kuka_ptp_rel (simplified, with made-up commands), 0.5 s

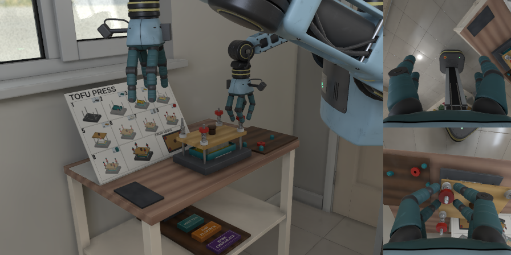R joints 47 111 -60 134 -87 73 151, 300 -396 145, 0 0 -100, 56 83 0, 23, tips 19 -20 131, 19 19 131, -19 19 131, -19 -20 131. L joints 119 24 -99 80 -65 98 -34, 495 86 347, 0 0 -100, 0 -100 0, 112, tips 19 66 131, 19 -66 131, -19 -66 131, -19 66 131. Torso joints 687. Base. Camera 335 778 489, 11 -95 -31, -99 -10 -3

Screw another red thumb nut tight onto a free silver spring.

R: PTP_REL {A1 -0.17, A2 0.62, A3 0.04, A4 0.52, A5 -0.23, A6 -0.65, A7 -40.34}
R: GRIP(21.1)
R: SET_thumb({thumb_x 0.0, thumb_y 1.0, thumb_z 0.1})
R: SET_middle({middle_x 0.0, middle_y -1.1, middle_z 0.0})
R: SET_ring({ring_x 0.0, ring_y 2.2, ring_z -0.1})
L: PTP_REL {A1 0.01, A2 0.03, A3 0.01, A4 0.05, A5 0.00, A6 0.00, A7 0.02}
